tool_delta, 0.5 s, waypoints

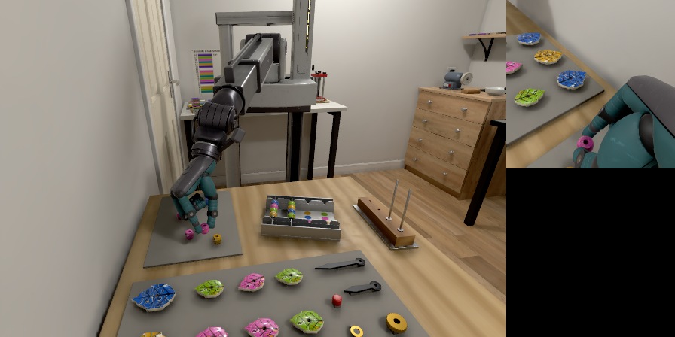R -104 313 441, 28 91 -31, -78 2 -63, 0, tips 15 34 122, 16 61 122, 7 33 79, -8 29 71, -16 30 62. Camera 372, -1 40 92, 100 2 0

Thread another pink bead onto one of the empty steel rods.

R565404486501496519501t501513496i501488497m500498493r500498494l500501496
